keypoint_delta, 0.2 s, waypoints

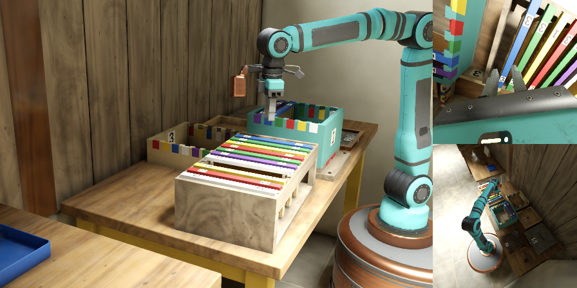R 177 380 1418, 0 100 1, 17 1 -99, 27. Camera 609, 1 32 95, 100 -3 0

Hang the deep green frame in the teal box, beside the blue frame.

R483510445509499499490499498
